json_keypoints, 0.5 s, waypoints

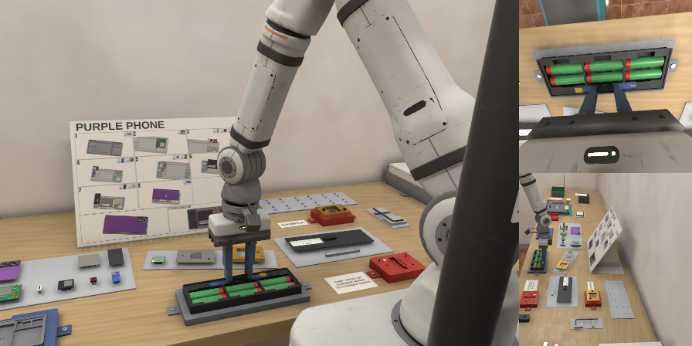R 393 207 842, -1 0 -100, -2 100 0, 31. Camera -317 445 1299, 89 -34 -32, -34 -94 5
{"arm": {"points": [394.2, 206.9, 961.9, 393.5, 181.2, 842.0, 392.2, 232.0, 841.9]}}

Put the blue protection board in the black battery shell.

{"arm": {"points": [394.5, 206.6, 961.8, 394.0, 173.6, 841.8, 392.4, 239.4, 841.8]}}
